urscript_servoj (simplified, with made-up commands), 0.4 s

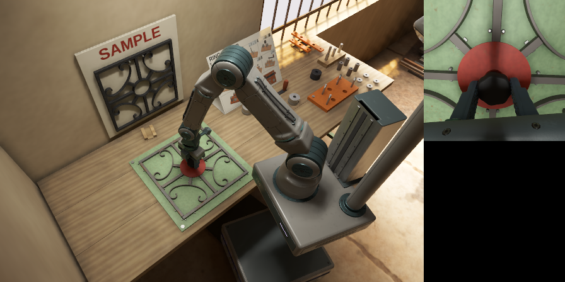R joints 45 40 2 122 -3 18 113, 367 -287 54, 0 0 -100, -44 90 0, 42. Torso joints 582. Base. Camera 545 420 1134, -22 -57 -79, -94 35 0
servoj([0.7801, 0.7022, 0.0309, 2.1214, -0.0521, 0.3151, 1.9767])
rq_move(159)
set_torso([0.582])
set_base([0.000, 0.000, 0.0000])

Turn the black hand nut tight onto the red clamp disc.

servoj([0.6306, 0.7070, -0.1420, 2.1195, 0.2824, 0.3336, 2.5253])
rq_move(181)
set_base([0.000, 0.000, -0.0001])
